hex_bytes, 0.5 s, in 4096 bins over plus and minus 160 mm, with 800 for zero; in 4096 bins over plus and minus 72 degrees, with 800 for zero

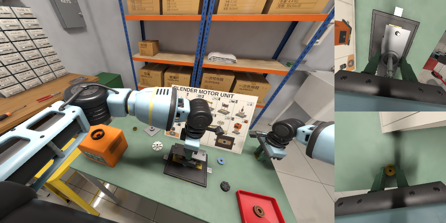R 458 530 286, -1 100 1, 18 -1 98, 24. L 94 429 255, 0 100 0, -29 0 -96, 48. Base. Head 12 40. Camera 1347, 0 64 77, 100 0 0

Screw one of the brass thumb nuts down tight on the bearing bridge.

8C17BF52E8047F2726FFF8068077DD8008008006BD800800800800800
